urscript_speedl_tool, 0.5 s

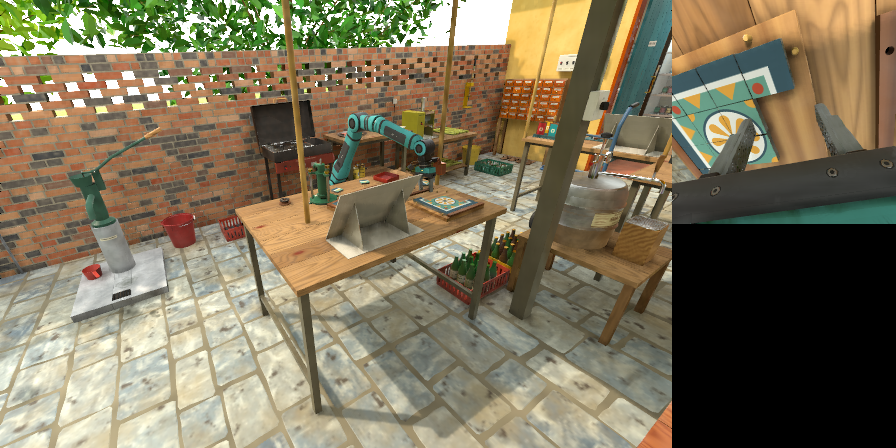R 463 616 1594, 7 99 -14, -45 16 88, 68. Base. Camera 697, -2 45 89, 100 5 0

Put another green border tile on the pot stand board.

speedl(in_tool([0.190, 0.196, -0.050, -0.09, 0.05, 0.41]), a=5)
rq_move(97)
set_base([0.000, 0.000, 0.000])
